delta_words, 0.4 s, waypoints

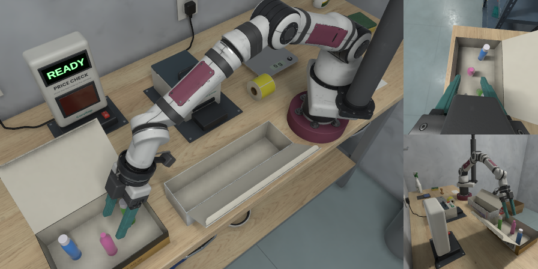R -180 669 299, -38 88 -27, -58 0 81, 48. Camera 791, 0 79 62, 100 0 0

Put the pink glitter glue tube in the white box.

R left 28 down 61 near 20
